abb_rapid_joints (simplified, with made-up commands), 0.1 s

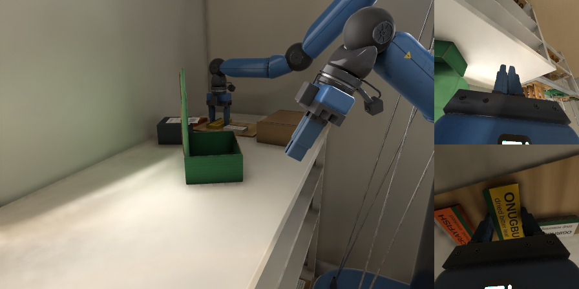R joints 25 35 55 0 -89 -87, 585 -450 23, 1 0 -100, -88 47 -1, 57. L joints 13 -9 135 4 -97 -12, 438 282 154, 48 4 -88, 0 100 4, 6. Torso joints 756. Base. Camera 563 789 342, 3 -95 -32, -100 -2 -3
T_ROB_R: MoveAbsJ [24.9,35.0,54.7,0.1,-89.4,-86.8], v10, fine, tool0;
T_ROB_R: g_MoveTo 57.0;
T_ROB_L: MoveAbsJ [12.8,-9.4,134.7,4.0,-96.9,-11.7], v10, fine, tool0;
T_ROB_L: g_MoveTo 6.4;
Set_torso [756.5];
Set_base [0.0,0.0,0.0];

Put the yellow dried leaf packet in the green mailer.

T_ROB_R: MoveAbsJ [24.1,33.6,63.7,0.0,-96.9,-86.7], v400, fine, tool0;
T_ROB_R: g_MoveTo 55.1;
T_ROB_L: MoveAbsJ [13.0,-9.5,134.8,4.1,-96.9,-11.8], v10, fine, tool0;
T_ROB_L: g_MoveTo 8.2;
Set_base [-0.1,0.1,0.0];
